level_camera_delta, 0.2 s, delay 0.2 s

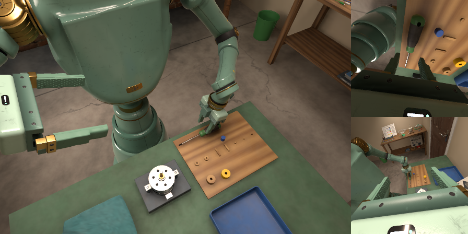R -146 285 226, 79 41 46, 49 3 -87, 110. L 120 739 478, -22 97 -11, 46 1 -89, 50. Base. Camera 820, 0 82 57, 100 0 0

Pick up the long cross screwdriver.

R500500500 L501534501500499500500 B500500500
